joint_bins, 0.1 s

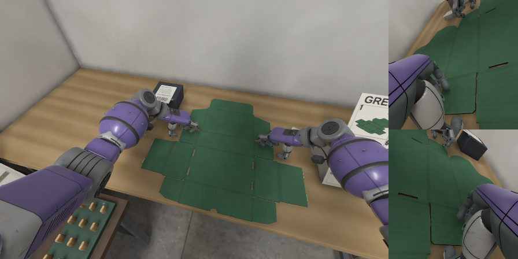R joints 63 27 -39 54 83 -59 -67, 579 -166 6, 4 9 -99, 44 89 10, 31, tips 16 15 107, 16 78 108, 6 44 75, -10 40 66. L joints 58 18 -16 53 64 -70 -71, 579 170 6, 4 -10 -99, -44 89 -10, 31, tips 16 -15 107, 16 -78 108, 6 -44 75, -10 -40 66. Torso joints 468. Base. Camera 144 19 573, 63 16 -76, 24 -97 0

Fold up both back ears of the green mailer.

128 128 128 127 128 128 127 81 128 128 128 128 128 128 128 128 128 128 128 128 129 127 128 125 128 129 127 81 128 128 128 128 128 128 128 128 128 128 128 128 128 128 128 128
